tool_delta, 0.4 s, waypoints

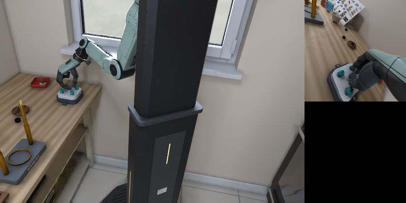R -428 753 1234, 0 100 1, -94 0 -35, 27, tips 20 32 149, 31 79 150, 8 79 150, -13 49 79. Base. Camera 841, 4 56 83, 100 -8 0

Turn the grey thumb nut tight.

R500500502500501428499t500500500i500500500m500500500r500500500
